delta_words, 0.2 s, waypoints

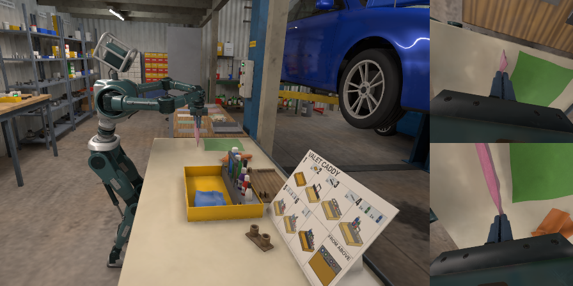R -90 425 1627, -1 100 0, 99 1 16, 2. L -124 427 1829, -2 100 0, 99 2 17, 2. Base. Camera 588, 1 31 95, 100 -4 0

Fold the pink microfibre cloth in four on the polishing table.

R right 14 down 4 away 3 tipaway 0 close 2 L right 14 down 4 away 3 tipaway 0 close 2 B500500500
